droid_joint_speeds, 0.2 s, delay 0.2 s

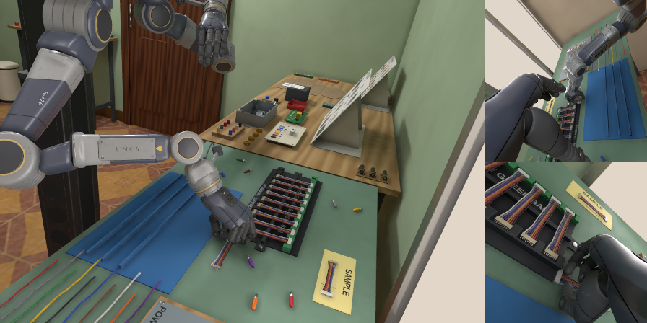R joints 91 41 -108 106 14 -61 42, 447 -295 -3, 2 0 -100, 97 -23 2, 3, tips 12 34 107, 18 59 108, 7 45 63, -10 42 56, -22 42 51. L joints 40 67 -48 131 95 -84 4, 289 22 317, 4 -25 -97, -17 95 -26, 96, tips 15 12 123, 21 -106 124, 4 -106 125, -13 -107 122, -28 -104 102. Torso joints 582. Base. Camera 485 -896 490, -6 90 -44, 98 12 12

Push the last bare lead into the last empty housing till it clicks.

[0.00, 0.01, 0.01, 0.01, 0.01, 0.00, -0.01, 1.00, -0.029, -0.074, 0.051, -0.014, 0.065, 0.049, 0.000, 0.000, 0.000, 0.000, 0.000, 0.000, 0.000, 0.000, 0.000, 0.00, 0.00, 0.00, 0.00, 0.00, 0.00, 0.00, 0.00, 0.000, 0.000, 0.000, 0.000, 0.000, 0.000, 0.000, 0.000, 0.000, 0.000, 0.000, 0.000, 0.000, 0.000, 0.000, 0.000, 0.000, 0.000, 0.00]
